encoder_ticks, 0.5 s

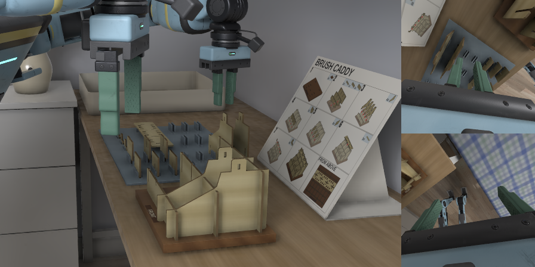R joints 146 54 -89 107 -70 105 -124, 462 -276 1042, 0 1 -100, 1 -100 -1, 110. L joints 136 58 -97 92 98 -95 -14, 540 371 941, -1 0 -100, -74 -67 1, 22. Torso joints 339. Base. Camera 637 -994 1200, -10 96 -24, 99 11 2
3703,2666,1038,3271,1255,3243,632,110,3599,2706,942,3095,3166,963,1894,22,339,0,0,2048

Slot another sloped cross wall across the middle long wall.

3703,2667,1038,3271,1255,3243,631,110,3564,2766,955,3053,3128,968,1570,22,339,0,0,2048
